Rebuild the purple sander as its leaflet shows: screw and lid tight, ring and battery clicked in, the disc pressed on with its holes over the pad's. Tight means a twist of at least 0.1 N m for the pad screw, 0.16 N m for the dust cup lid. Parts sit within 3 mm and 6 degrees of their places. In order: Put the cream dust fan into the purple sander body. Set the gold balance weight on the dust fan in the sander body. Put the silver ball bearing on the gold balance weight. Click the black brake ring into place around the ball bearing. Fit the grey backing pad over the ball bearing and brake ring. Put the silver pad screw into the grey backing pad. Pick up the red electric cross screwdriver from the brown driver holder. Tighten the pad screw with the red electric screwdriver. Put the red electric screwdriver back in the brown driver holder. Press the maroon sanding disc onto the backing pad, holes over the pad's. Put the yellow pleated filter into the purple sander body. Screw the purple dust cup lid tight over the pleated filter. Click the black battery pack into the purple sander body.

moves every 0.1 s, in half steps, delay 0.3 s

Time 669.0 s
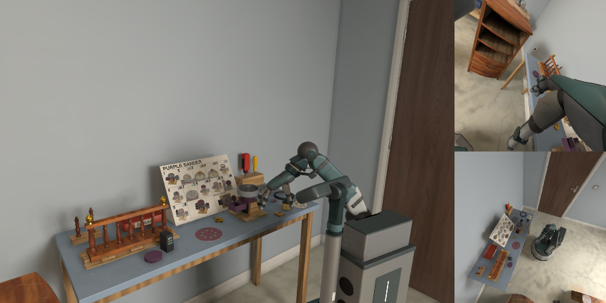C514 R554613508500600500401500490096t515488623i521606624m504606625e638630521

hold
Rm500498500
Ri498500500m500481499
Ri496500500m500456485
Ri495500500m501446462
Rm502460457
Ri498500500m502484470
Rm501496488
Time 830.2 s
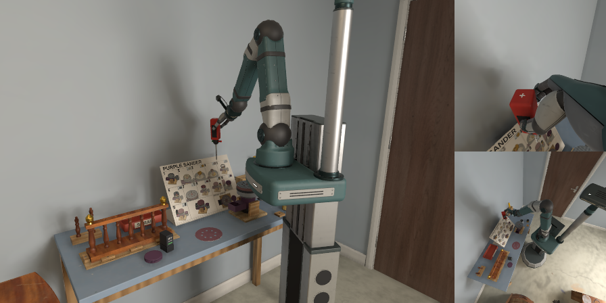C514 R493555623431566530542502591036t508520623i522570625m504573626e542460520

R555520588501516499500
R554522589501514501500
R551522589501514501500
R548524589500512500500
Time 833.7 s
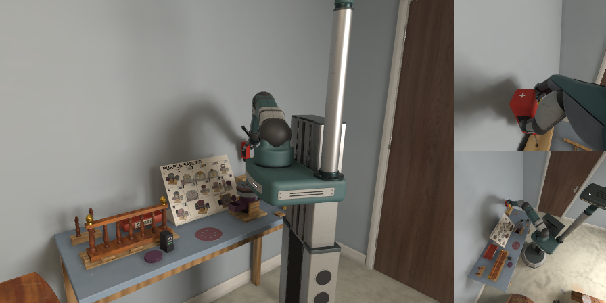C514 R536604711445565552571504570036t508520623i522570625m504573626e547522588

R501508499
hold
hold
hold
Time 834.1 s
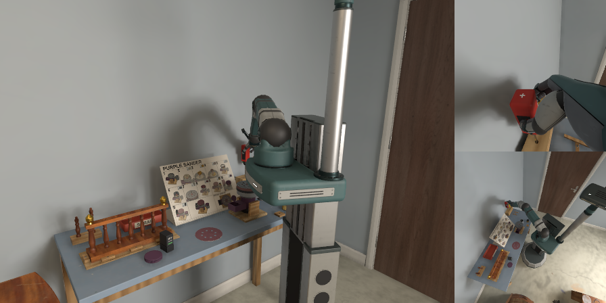C514 R536608711445566552571505570036t508520623i522570625m504573626e547526589

R500514500
R500530500
R500540497
R501538499
R501538499
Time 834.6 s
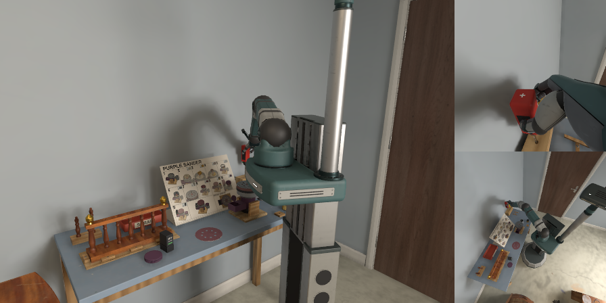C514 R536609711445565552571505570036t508520623i522570625m504573626e547527589

R501534499t505520496m500494499
R500526500
R500516500
hold
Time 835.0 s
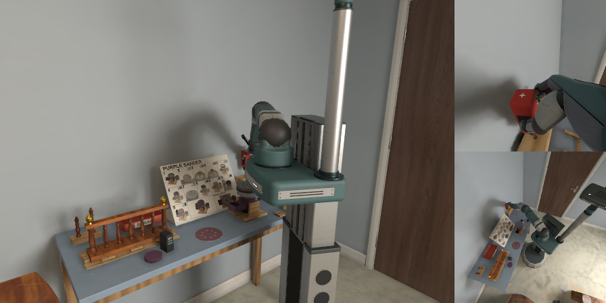C514 R536618711445566552571505570036t508520623i522570625m504573626e547534590

R501500499
hold
hold
Rt503510499i500494499m500496499
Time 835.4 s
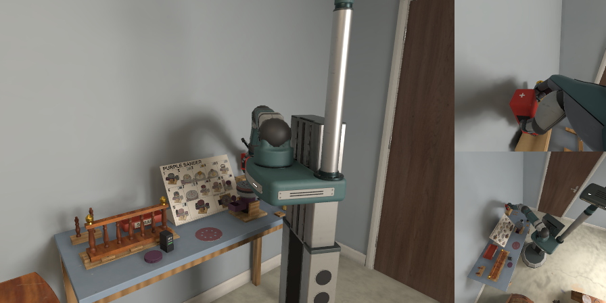C514 R536622711445566552571505570036t508520624i522570625m504573626e547538590

Rt499500500i500499500m500499500
Rt500498500i500502500m500502500
Rt500497500i500504500m500505500
Rt503491500i500512500m500511499
R499502499t505489500i499513500m500511499
Rt505493500
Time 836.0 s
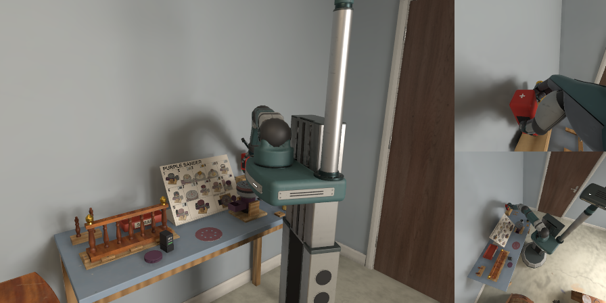C514 R536622711445565552571504570041t508517624i522572625m504574626e547538590

Rt504498501m501502500
hold
hold
R506494495t501500500
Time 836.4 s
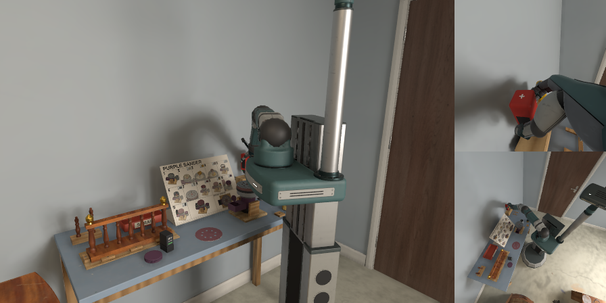C514 R536622711445565552571505570062t513508624i521585625m504586625e547538590

R516480485500502500500
R525470477500504500500
R527468473
R524468473500504500500
R524468476500504500500
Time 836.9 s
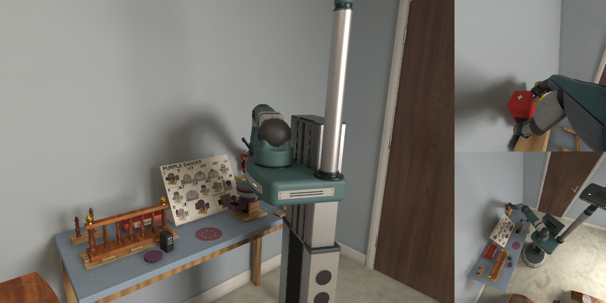C514 R537620710445565552572504570062t515508625i521585625m504585626e548534590

R519476480
R510488491
hold
R499500501
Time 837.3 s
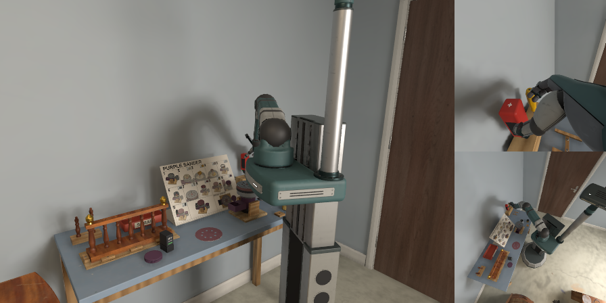C514 R543614705447565554574504568062t515508625i521585625m504585626e550523588

hold
Rt500499500i500503500
Rt500488500i500514497m500508499
Rt500473495i500530491m500522495
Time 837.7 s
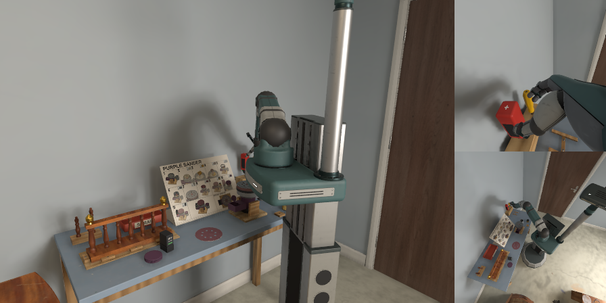C514 R544612703447565554574504567062t515508625i521585625m504585626e551521588

Rt500464487i500534486m500532490
Rt500469483i500529484m500535484
hold
Rt500492492i500507495
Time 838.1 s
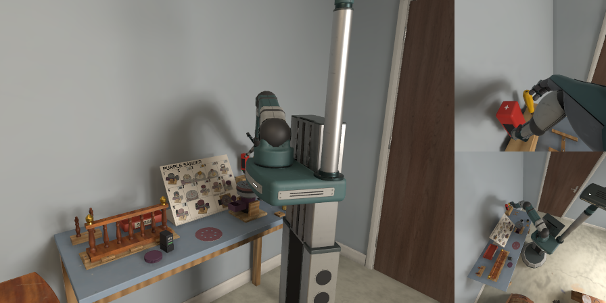C514 R544612703447565554574504567088t514495624i521601622m504595624e550521588

hold
Rm500501499
R495492488499498499500
R487480468496496496500
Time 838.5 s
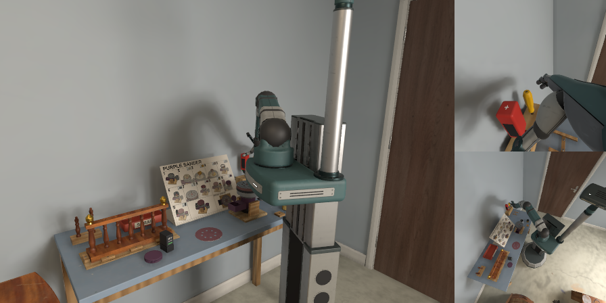C514 R544612703447565554574504567096t514465608i522629607m504629609e550521588

R476476441492492494500
R465484416488486489500
R457496402487482485500
R454504396484480482500
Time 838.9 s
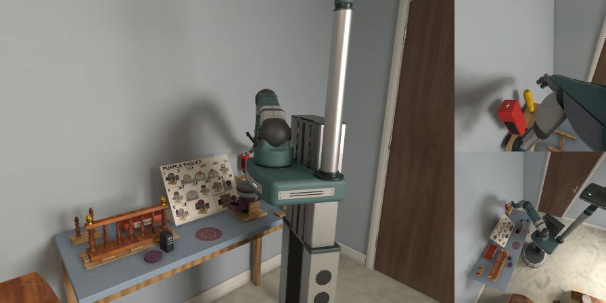C514 R543611701447567553573504568096t515464606i522630607m504630608e550517586

R451510396481478482500
R451512396481476482500
R450516397480472481500
R451518398478470479500
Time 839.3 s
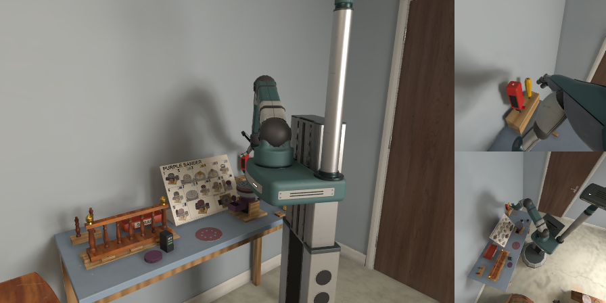C514 R536609681449576540565504576096t515464606i522630607m504630608e547503580

R451518398478468479500
R450520397478466479500
R448520398478464479500
R450522400477462480500
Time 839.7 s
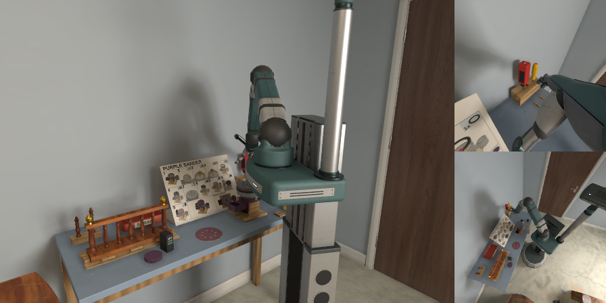C514 R527613659455587521551506586096t515464606i522630607m504630608e543493574

R450524400476460479500
R448526398477456480500
R448528398480456481500
R450528400480454481500
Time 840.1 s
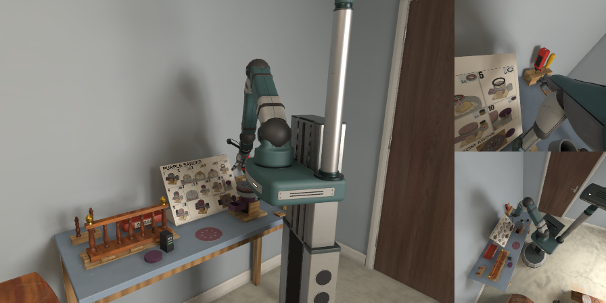C514 R517618634468595494527515595096t515464606i522630607m504630608e536487568

R450528400478452482500
R448530398480450483500
R448532398482450484500
R447532397482448484500
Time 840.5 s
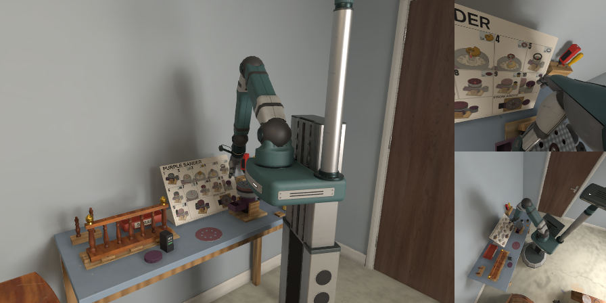C514 R509623615484596475502525597096t515464606i522630607m504630608e531486565

R448534398482448484500
R450536397484448485500
R450538397485448487500
R450540397486446488500
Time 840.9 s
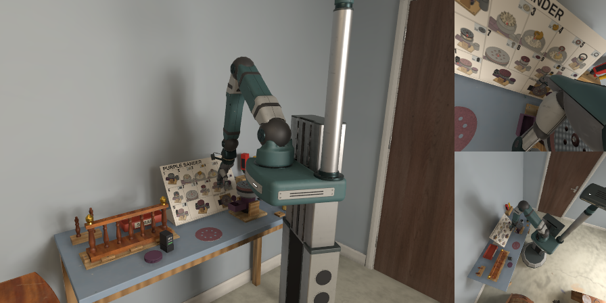C514 R501629594508592462472539588096t515464606i522630607m504630608e521487563

R450544397489446488500
R453548400491448490500
R461550412492454491500
R471550435493466493500
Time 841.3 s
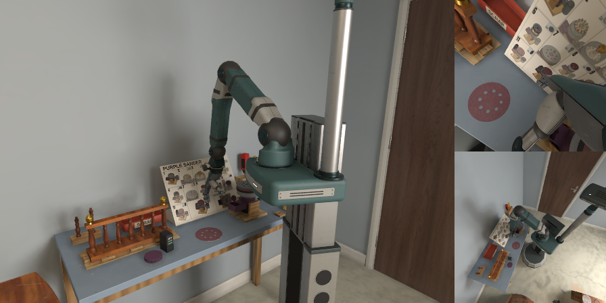C514 R492637572533586460446552566096t515464606i522630607m504630608e507492559

R482540462496480496500
R492520485499492499500
hold
hold
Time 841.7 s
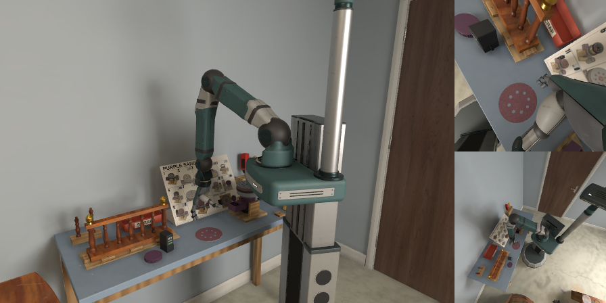C514 R485647554551580469432560542096t515464606i522630607m504630608e492501552

R501520501500502500500
R501540504
R503538503500502500500
R504522502
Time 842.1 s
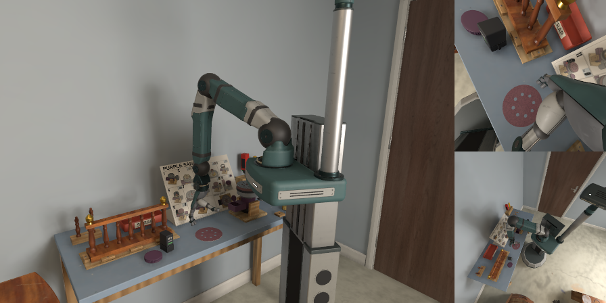C514 R484649553552580470431560539096t515464606i522630607m504630608e489503552

R512510495
R520504487
R535500476
R548500470
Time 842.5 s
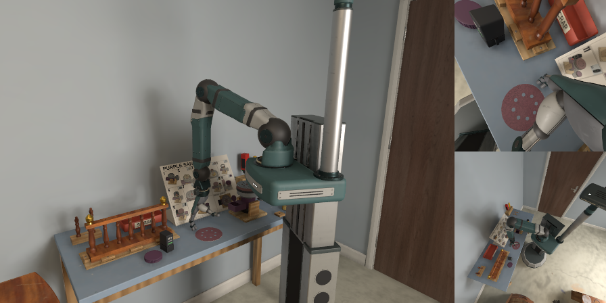C514 R484656553552580469431561540096t515464606i522630607m504630608e487509554

R556500466
R558500466m500500501
R558500466
R553500469
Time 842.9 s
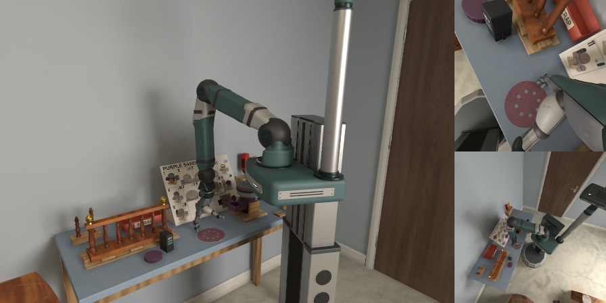C514 R491656549552580470431560540096t515464606i522630607m504631608e488509555

R532500479
R512500492
hold
hold
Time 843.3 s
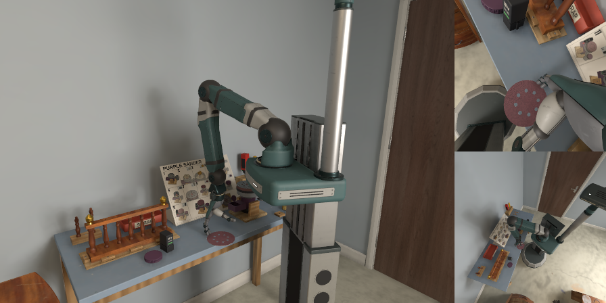C514 R503656542552580470431560541096t515464606i522630607m504631608e489510557

R493500504
R487498506
R488484508
R494468503
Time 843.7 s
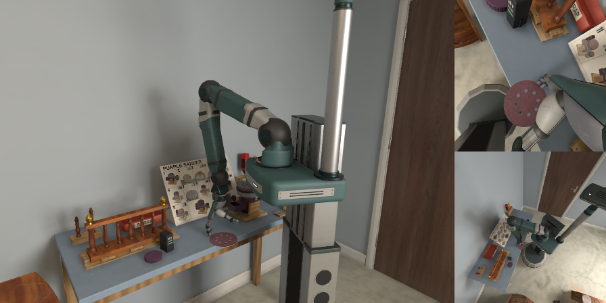C514 R504656541552580470431560540096t515464606i522630607m504631608e489510557

R499456501
R500452500
R500468500
R500488500
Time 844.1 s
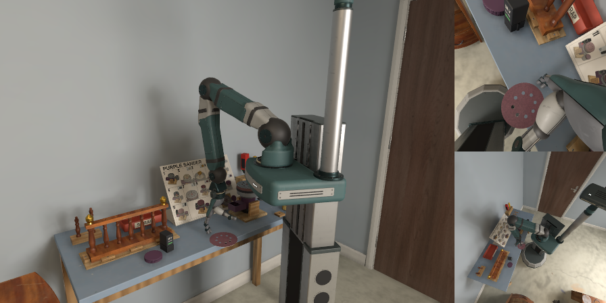C514 R502653542552580470431560540096t515464606i522630607m504630609e490506555

hold
hold
hold
hold
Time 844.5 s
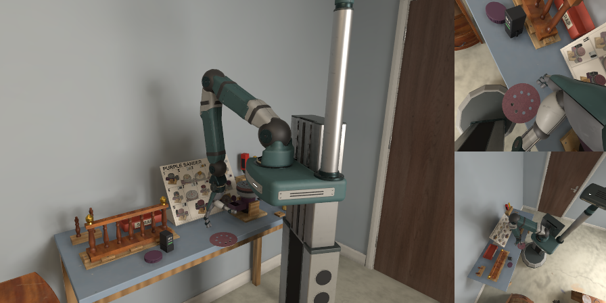C514 R502647542552580470431560540096t515464606i522630607m504630609e493499553

Rt500502502i500497503m500499501
Rt501509508i500490510m500493506
Rt501516513i500486512m500485512
Rt501519513i500480513m500481513
Rt503515509i500484509m500485510
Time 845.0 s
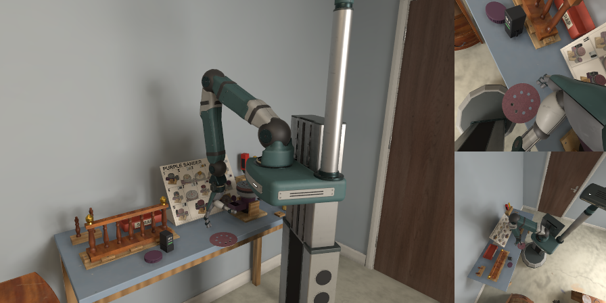C514 R502647542552580469431560540096t515465608i521628609m504630609e493499553

Rt499509504m500490505
hold
hold
B499500500
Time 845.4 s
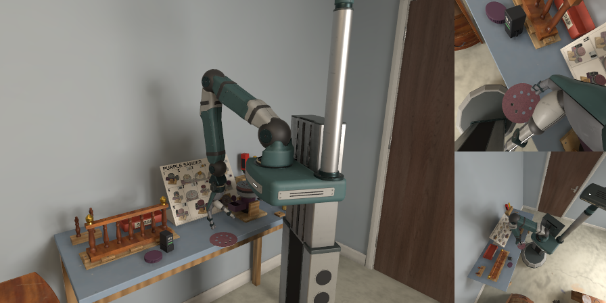C514 R502647542552580469431560540096t517485622i521608623m504610624e493499553

B492500493
B480500481
B465501466
R506498503 B452502454
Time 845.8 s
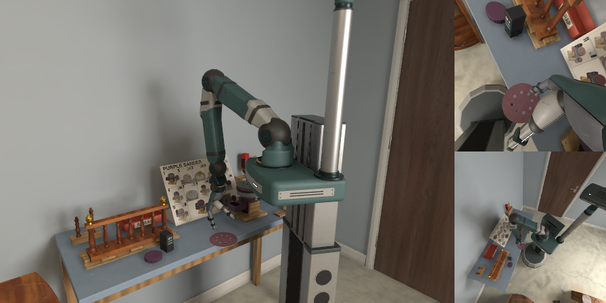C514 R502647542552580469431560540096t515487623i521604625m504607625e493499553

B443503446
B438503443
B437503442
B440503444
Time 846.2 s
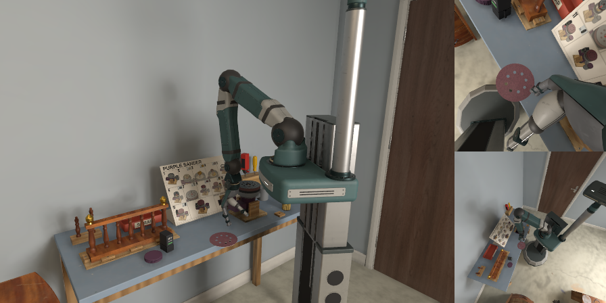C514 R522647551549580464436561547096t515487623i521604625m504607625e510499561

B447503449
B458502460
B470501473
B485501487
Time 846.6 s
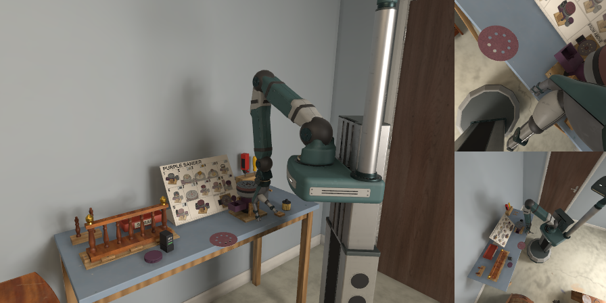C514 R555646560542580457445560557096t515487623i521604625m504607625e545499572

R496500498
hold
hold
hold
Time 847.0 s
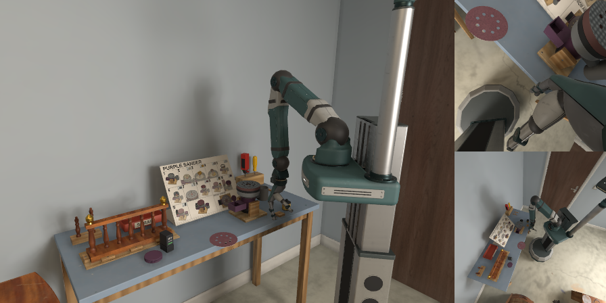C514 R570646562539580454448560561096t515487623i521604625m504607625e564499575

R490496492503482503500t500503501i500498501m500497501
R478496485506464503500t500512501i500488500m500487500
R467500476510448505500i500489500
R466504474511436506500t500513500i500490499m500488500
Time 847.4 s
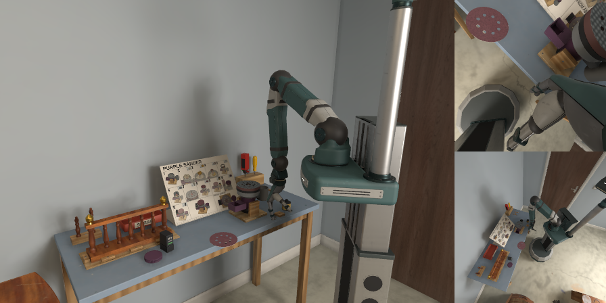C514 R568646562540580456446560559096t515488623i521604625m504606625e563499574

R466506474514430506500t500512500i500489500m500488500
R467508473514430506500t500513500i500487500m500488500
R470510473517432506500t500513500i500487500m500488500
R473510473517432506500t500511500i500488500m500488500
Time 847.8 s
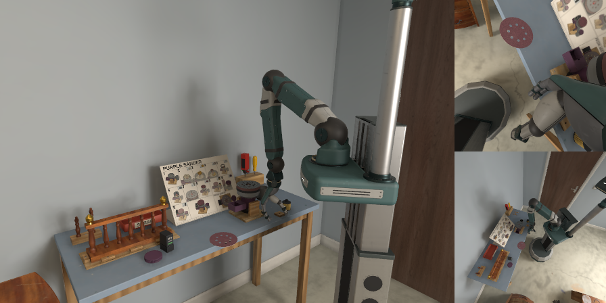C514 R562647558550584479425554539073t515502624i521590625m505592625e556499569

R474510475517432506500t500510500i500489500m500488500
R474512475518432505500t500509500i500495500m500495500
R476512473519432507500t500502500i500497500m500495500
R477512475521432505500t500503500
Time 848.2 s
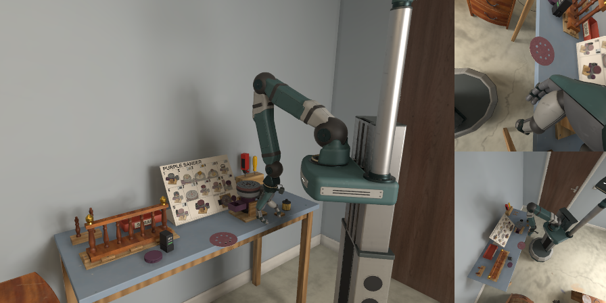C514 R557649554548587514412548503042t515517624i521573625m505576625e545502562

R480512478522432507500t500503499i500497499m500498499
R481514479524432505500t501517496i499488497m500495498
R481514479525434507500t501505499i500497499m500498499
R481514479527434506500t501513497i500492498m500495499
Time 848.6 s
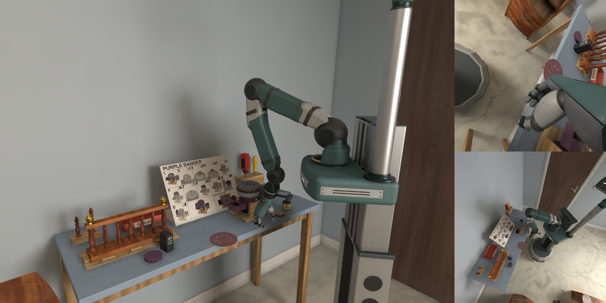C514 R551651551529584546418547467031t515523624i521569625m505569625e536507555

R481514479529436506500t499492502i500507502m499502501
R481516482531436507500t499492502i500507502
R481518482532436506500
R481518482535438506500m500501501
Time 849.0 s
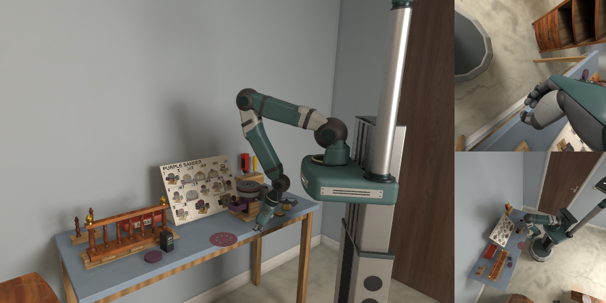C514 R546654547498573568439553441012t516535622i521560623m505565624e528517549

R481518482536440507500
R480520483539440508500
R478522485541442506500
R475522485544442506500
